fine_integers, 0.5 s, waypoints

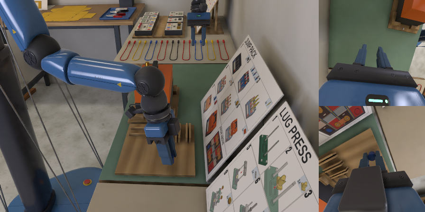R 524 -413 47, 18 -8 -98, -36 -93 1, 23. L 674 184 159, -4 -40 -91, -99 10 0, 32. Base. Camera 513 -1028 570, -1 86 -51, 100 -1 -4
52353,-41293,4670,30339,-5624,3013,2256,67442,18399,15887,18774,-20837,3960,3171,0,0,0

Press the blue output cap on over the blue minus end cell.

49691,-23532,13669,30717,-4065,3103,1060,67433,18420,15915,18775,-20839,3969,3171,0,-10,0
